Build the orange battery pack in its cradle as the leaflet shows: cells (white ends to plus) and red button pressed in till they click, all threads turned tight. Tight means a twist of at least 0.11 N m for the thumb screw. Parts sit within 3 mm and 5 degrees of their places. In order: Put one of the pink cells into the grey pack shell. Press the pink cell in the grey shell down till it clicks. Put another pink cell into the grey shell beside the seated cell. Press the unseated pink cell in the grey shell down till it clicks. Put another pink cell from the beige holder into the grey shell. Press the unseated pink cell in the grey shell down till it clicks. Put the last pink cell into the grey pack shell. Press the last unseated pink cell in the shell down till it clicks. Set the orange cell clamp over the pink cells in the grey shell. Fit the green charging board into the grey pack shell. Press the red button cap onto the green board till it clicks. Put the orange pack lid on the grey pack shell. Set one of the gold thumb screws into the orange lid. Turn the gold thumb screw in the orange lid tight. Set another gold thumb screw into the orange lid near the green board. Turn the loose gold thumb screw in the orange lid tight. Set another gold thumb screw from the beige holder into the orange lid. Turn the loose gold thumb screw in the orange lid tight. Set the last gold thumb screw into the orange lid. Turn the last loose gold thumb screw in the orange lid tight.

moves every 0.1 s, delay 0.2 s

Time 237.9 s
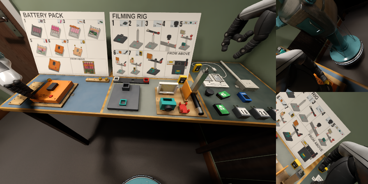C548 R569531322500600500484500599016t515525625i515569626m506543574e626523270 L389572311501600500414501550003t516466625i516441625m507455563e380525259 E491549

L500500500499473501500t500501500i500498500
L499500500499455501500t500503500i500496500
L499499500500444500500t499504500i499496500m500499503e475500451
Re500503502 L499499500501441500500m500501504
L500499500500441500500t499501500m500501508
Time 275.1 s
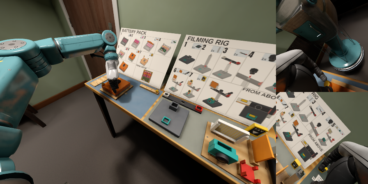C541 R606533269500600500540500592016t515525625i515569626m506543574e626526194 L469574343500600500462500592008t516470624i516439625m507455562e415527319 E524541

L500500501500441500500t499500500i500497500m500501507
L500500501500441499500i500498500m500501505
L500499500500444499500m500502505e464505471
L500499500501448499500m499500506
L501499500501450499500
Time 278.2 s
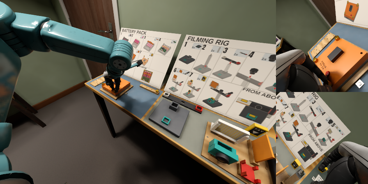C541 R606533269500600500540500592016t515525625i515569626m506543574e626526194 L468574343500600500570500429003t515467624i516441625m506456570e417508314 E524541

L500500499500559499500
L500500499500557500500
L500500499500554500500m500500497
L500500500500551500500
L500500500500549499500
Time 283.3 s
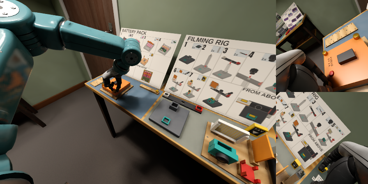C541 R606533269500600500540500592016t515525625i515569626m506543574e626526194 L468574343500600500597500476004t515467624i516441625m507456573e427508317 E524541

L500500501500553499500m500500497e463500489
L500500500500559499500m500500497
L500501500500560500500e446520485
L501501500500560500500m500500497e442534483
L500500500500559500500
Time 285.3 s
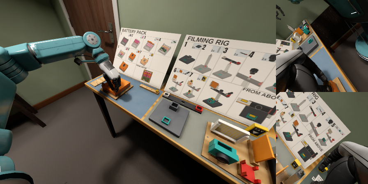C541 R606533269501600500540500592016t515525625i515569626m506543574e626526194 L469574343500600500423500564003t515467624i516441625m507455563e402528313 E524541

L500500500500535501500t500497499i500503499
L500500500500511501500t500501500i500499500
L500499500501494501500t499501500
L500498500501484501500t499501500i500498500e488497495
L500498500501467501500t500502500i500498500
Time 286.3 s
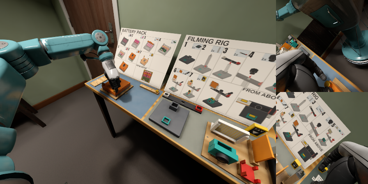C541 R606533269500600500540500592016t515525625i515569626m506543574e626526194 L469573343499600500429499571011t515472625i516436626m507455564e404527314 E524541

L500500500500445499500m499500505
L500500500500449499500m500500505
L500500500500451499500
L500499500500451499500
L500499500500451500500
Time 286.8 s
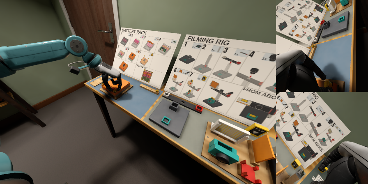C541 R606533269500600500540500592016t515525625i515569626m506543574e626526194 L468573343499600499402499478011t515472625i515435626m506457573e386529300 E524541

L500500501500450500500
L501499501501449500500
L500500501501446500500
L500500501500443500500
L500500501500441500500e547471528
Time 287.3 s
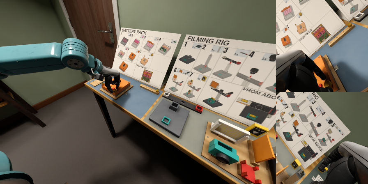C541 R606533269500600500540500592016t515525625i515569626m506543574e626526194 L468573343500600499448499415011t515472625i515435626m506457574e387527301 E524541

L500500500500441501500e554468525
L499499500500441501500
L500500499500441501500e554479516
L500502499499441501500e550479510
L500502499499444501500t500497500i501503500e545481505
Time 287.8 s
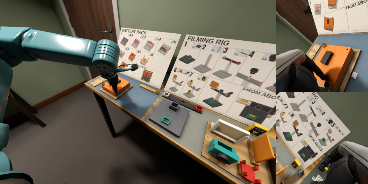C541 R606533269501600500540500592016t515525625i515569626m506543574e626526194 L468573343501600500555499417011t515472625i515435626m506457574e410514314 E524541

L500501499500463501500t500494500i501506500
L500501500t500494500e511495500
Lt499494500i500506500e502497499
L500500500500501500500t499499500i500506500
Lt500496499i500503499
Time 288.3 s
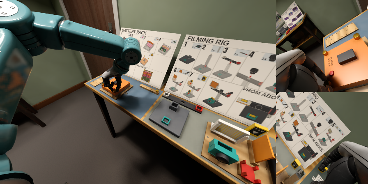C541 R606533269500600500540500592016t515525625i515569626m506543574e626526194 L468574343500600500597500477005t515468625i516439626m506457574e427507316 E524541

Lt501490497i502508497m500500498
Lt501485495i502512495m500500497
Lt501485495i502513495
L499500500500503500500m500500497
L499500501500522500500m500500497
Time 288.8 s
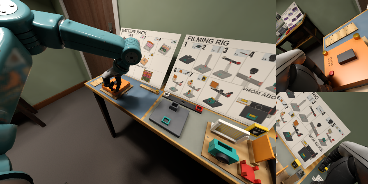C541 R606533269500600500540500592016t515525625i515569626m506543574e626526194 L468574343500600500597500477003t515467625i516441626m506456572e427507316 E524541

L499500501500544500500m500500497
L500500500500557500500m500500497e460501488
L500500500500560500500e451514487
L501500500500561499500m500500497
L500500500500560499500e440538480
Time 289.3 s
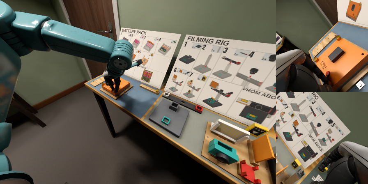C541 R606533269500600500540500592016t515525625i515569626m506543574e626526194 L468574343500600500579500439003t515466625i516441625m506456568e417507314 E524541

L500500500500559500500m500500497
L500501500500558500500
L500500500500555499500
L500500500500551499500m500499498
L500500500500548499500
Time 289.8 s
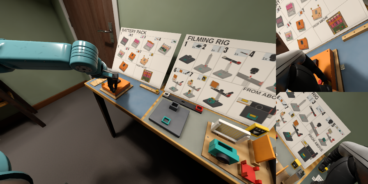C541 R606533268500600500540500592016t515525625i515569626m506543574e626526194 L468574343499600500473499404003t515466624i516441625m507456564e390523303 E524541

L500500500499548499500e496505495
L500500500499548499500
L500500500500549500500
L500501500501551500500e519504519
L500501500500555500500
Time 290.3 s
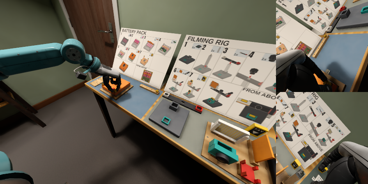C541 R606533269500600500540500592016t515525625i515569626m506543574e626526194 L469574343500600499408499461003t515466624i516441625m507455562e385530299 E524541

L500500500500558500500
L500500499500560500500
L500501499500560500500e546497529
L500501499500561500500e550492526
L500500499500561501500
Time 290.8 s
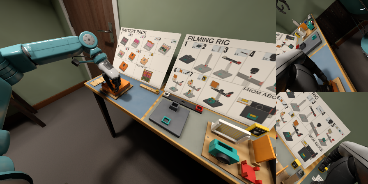C541 R606533268500600500540500592016t515525625i515569626m506543574e626526194 L468573343500600500417500556003t515466624i516441625m507455562e399529311 E524541

L500500499500547501500t500493498i501507498
Lt500499500i500499500
L500500500501501501500t500501500e502496500
L500499500501490502500t500501500i500498500
L500498500501477501500t500501500i500498500
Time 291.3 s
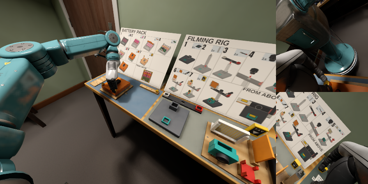C541 R606533269500600500540500592016t515525625i515569626m506543574e626526194 L468574342502600499487501599004t516467625i516441625m507455562e418528321 E524541

L500498500500459501500t500502500i500497500
L499498500500446500500t500504499i500496500m500501504e457502481
L499499500500442500500t499503499i499497500
L500499501500441500500m500501508e454502471
L500500501500441500500m500500505
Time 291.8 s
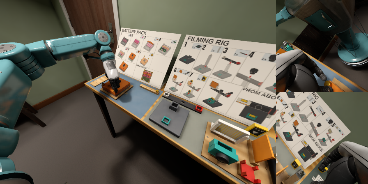C541 R606533269500600500540500592016t515525625i515569626m506543574e626526194 L469573343499600500437500578009t516470625i516437625m507455563e406528316 E524541

L500500500501443499500
L500500500501446499500m500500502
L500499501500448499500m500500502
L500499501500450499500e488500487
L500499500501451499500m499500502
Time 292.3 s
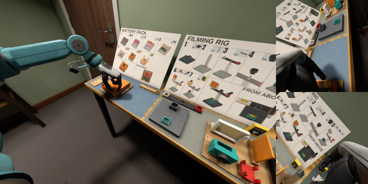C541 R606533269500600500540500592016t515525625i515569626m506543574e626526194 L469573343499600500401499486011t515472624i515435625m507456570e387531301 E524541

L500500500501451499500m499500502
Re499500500 L500500500500449500500e512487510
L500500501500447500500m500500502
L500499501500444500500
L500499500500442500500e543472528
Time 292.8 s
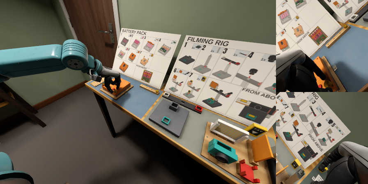C541 R606534269501600500540500592016t515525625i515569626m506543574e626526194 L469574343500600499449499414011t515472624i515435625m506457573e386529300 E524541

L499500500500441501500
L499500501500441501500e555479525
L500501500500441501500e555476518
L500501499499441501500e553472510
L500501499499441501500e547478506
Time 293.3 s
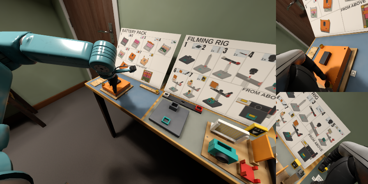C541 R606533269501600500540500592016t515525625i515569626m506543574e626526194 L468573343501600500548499412011t515472624i515435625m506457574e408517313 E524541

L500501499500454501500t501496500i501505500e534486503
L500501500500478501500
Li500506500
Lt500497501i500506500
Lt500502500i501505500
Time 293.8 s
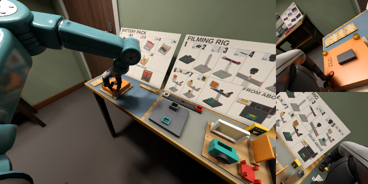C541 R606533269500600500540500592016t515525625i515569626m506543574e626526194 L468574343500600500597500477007t515470624i516438626m506457574e427507316 E524541

Lt499500500i501502499
Lt500494498i501506497m500500499
L500501500500504500500t501488497i501510496m500500497
L501500500500525500500t502486496i502513496
L501500500500547500500i502512496m500500497e472497491
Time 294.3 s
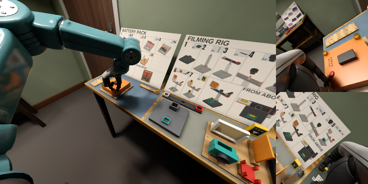C541 R606533269500600500540500592016t515525625i515569626m506543574e626526194 L468574343500600500597500477005t515470624i516442625m506457574e427507316 E524541

L500500500500558499500i502513496m500500497
L501501500500560499500t501488496m500500497e450516487
L501501499500560500500m500500497e443529485
L500501499500559500500
L500501500500558500500t500489497m500500497
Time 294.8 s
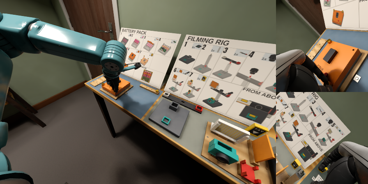C541 R606533269500600500540500592016t515525625i515569626m506543574e626526194 L468574343500600500553499415003t516467624i516442626m506456570e411510312 E524541

L500500500500558500500
L500501499500554499500
L500501499499550499500m500500497
L499501500499548499500
L499501500499548499500
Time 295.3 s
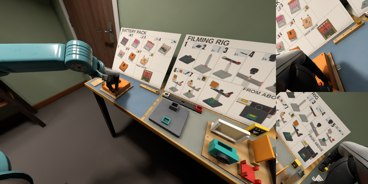C541 R606533269500600500540500592016t515525625i515569626m506543574e626526194 L469574343499600500453500412003t516467624i516442626m506456566e387526300 E524541

L499501500500548500500m500499498
L500501500500550500500
L500501500499551500500e520503520
L500501500498554500500
L500501500499558500500
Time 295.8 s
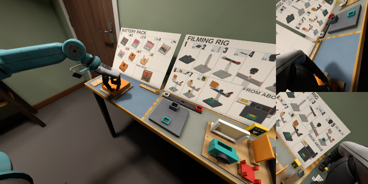C541 R606533269500600500540500592016t515525625i515569626m506543574e626526194 L469574343500600501402500480003t516467624i516442626m506455563e386530300 E524541

L500501499499560500500
L500501499499560501500e549493530
L500501500499561501500
L500501500500561501500t499490497e550492521
L500501500499544501500t499495499i501506498
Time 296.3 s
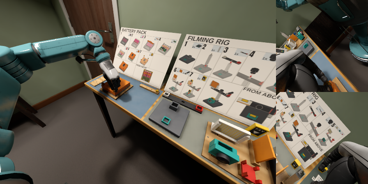C541 R606533269501600500540500592016t515525625i515569626m506543574e626526194 L468574342501600501432500574003t516467624i516442626m506455563e404529314 E524541

Lt500499500i500499500
L500500499499500501500t500501500i500499500
L501499499500490501500t500501500i500498500
L501499500500476500500t500502500i500498500
L500499500500460500500t500503500i499496500e470499488
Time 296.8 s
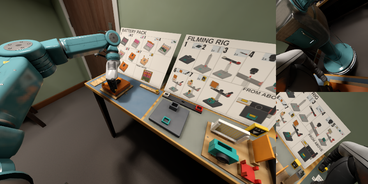C541 R606533269500600500540500592016t515525625i515569626m506543574e626526194 L468574343501600500485500599006t516469624i516441626m506455563e418527320 E524541

L499499500500450500500t499505500i499494500m500500502
L500499500500447500500t499503500m500501507
L500500501499447499500t499500500m500501505
L500500501500447499500m500501507e461503473
L500499500500447499500m500500505
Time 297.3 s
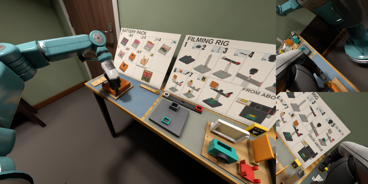C541 R606533269500600500540500592016t515525625i515569626m506543574e626526194 L469574343499600501432499573012t516473625i515436626m506455564e402529313 E524541

L500499500500447499500m500500505
L500500500500448499500i500501500
L500499500500450499500m500500502
L500500500500452499500
L500502500500452500500e499495499
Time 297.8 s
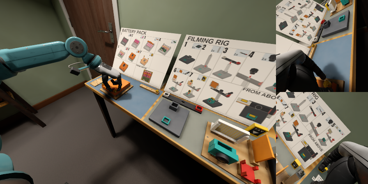C541 R606533269500600500540500592016t515525625i515569626m506543574e626526194 L468574343499600500403499477012t515472624i515434626m507456573e386531300 E524541

L501502501500457500500
L501500501501474499500
hold
hold
hold
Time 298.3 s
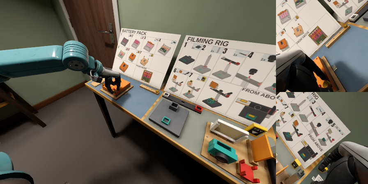C541 R606534269500600500540500592016t515525625i515569626m506543574e626526194 L469575343500600500444500417012t515472624i515435626m507456574e385530300 E524541

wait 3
L500501500
hold
hold
Lt500499500i501503499
L499500501499500500500t500495500i501507500
Lt500495500
Lt500495500i500505500
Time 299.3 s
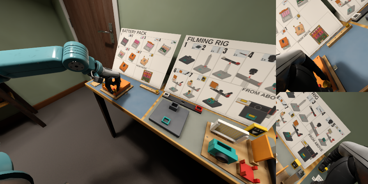C541 R606534269500600500540500592016t515525625i515569626m506543574e626526194 L469575343500600500444500417010t515472624i515436626m507456574e385530299 E524541

Lt500495500i501505500
Lt501490497i502512496m500500499
L500500500500501500500t502480492i504522490m500500497
L500500500500503500500t503471487i506530484
L501500500500509500500i505529485m500500497
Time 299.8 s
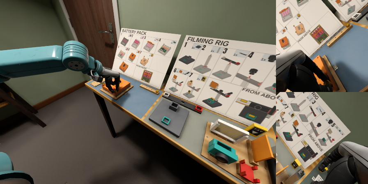C541 R606534269500600500540500592016t515525625i515569626m506543574e626526194 L468575344500600500444500417004t515467625i516441627m507456574e385530299 E524541

L501499500500516500500m500500497
L500499500500519500500i506528486m500500497
L500499500501519500500m500500497
L500499500501519500500
L500499500500519500500m500500497
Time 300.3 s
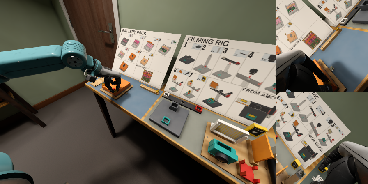C541 R606534269500600500540500592016t515525625i515569626m506543574e626526194 L469575343500600500427500432002t516466624i516443625m507456569e384531298 E524541

L500500500500519500500
L501500500500518500500e502497503
Re501503503 L501499500500512500500m500500497
hold
hold
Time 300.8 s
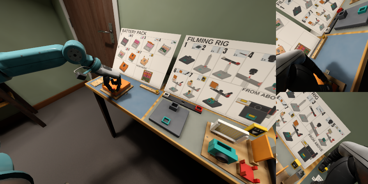C541 R606534269500600500540500592016t515525625i515569626m506543574e626526194 L469575344500600500409500459002t517466624i516442625m507456566e385532299 E524541

Lm500499499
hold
hold
L500500499500507500500
L500500499500514500500
L500500500500518500500e505496506
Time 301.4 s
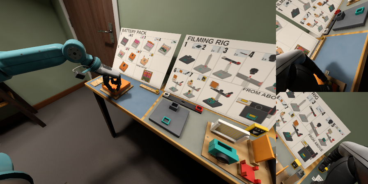C541 R606533269500600500540500592016t515525625i515569626m506543574e626526194 L469574343500600500408500461003t517466624i516442625m507455563e385531299 E524541

L500499499500518500500
L500499499500518500500t500471487i506529486
L500500499499516500500
L501499499500510500500
L501499499500504500500
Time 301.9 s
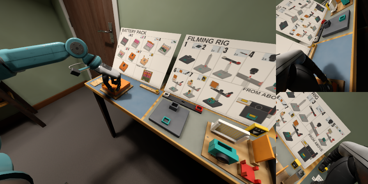C541 R606533269500600500540500592016t515525625i515569626m506543574e626526194 L469574343500600500401500489002t518466624i516442625m507455563e387530301 E524541

hold
hold
L500500499500507500500
L500500499500514500500
L501500499500517500500t498472488i506530485
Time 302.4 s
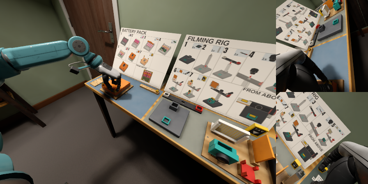C541 R606533269500600500540500592016t515525625i515569626m506543574e626526194 L469574343500600500400500498002t518466624i516442626m507455563e388530302 E524541

L501499499500518500500
L500499499500518501500
L500500499500517501500e512494509
L500500499500511500500
hold
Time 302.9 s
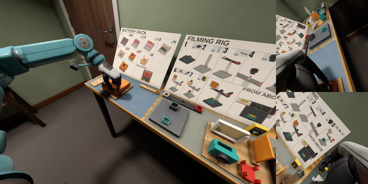C541 R606533269500600500540500592016t515525625i515569626m506543574e626526194 L469574343500600500404500527002t518466624i516442626m507455563e393530307 E524541

hold
L500500499500505501500
L500500499500510501500
L500500499500512501500
L500500499500512500500t496472488
